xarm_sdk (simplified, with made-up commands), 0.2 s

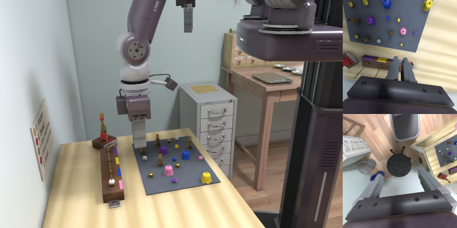R 322 -138 330, 0 0 -100, 0 100 0, 94. L 424 369 112, 0 0 -100, -33 94 0, 13. Base. Camera 285 980 431, 9 -92 -37, -100 -9 -2
right.set_servo_cartesian([321.8, -137.8, 330.4, -179.9, -0.1, 180.0])
right.set_gripper_position(850)
left.set_servo_cartesian([424.0, 369.3, 112.0, 179.9, -0.2, -160.6])
left.set_gripper_position(118)
base.move(0.0, 0.0, 0.0)

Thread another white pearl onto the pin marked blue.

right.set_servo_cartesian([321.6, -137.8, 330.5, -180.0, -0.1, 180.0])
left.set_servo_cartesian([463.4, 377.5, 129.6, 180.0, -0.1, -160.6])
left.set_gripper_position(100)
base.move(-0.3, 0.0, 0.0)
